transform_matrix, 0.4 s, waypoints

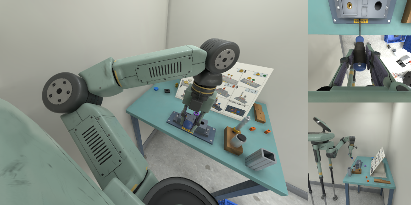R 498 60 156, -10 1 -99, 1 -100 -1, 32. Base. Camera 225 45 486, 62 40 -68, 54 -84 0
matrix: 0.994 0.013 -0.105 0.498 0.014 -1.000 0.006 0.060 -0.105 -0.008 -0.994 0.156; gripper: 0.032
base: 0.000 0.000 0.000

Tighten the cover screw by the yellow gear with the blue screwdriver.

matrix: 0.971 0.012 0.240 0.542 0.012 -1.000 0.004 0.061 0.240 -0.001 -0.971 0.174; gripper: 0.000
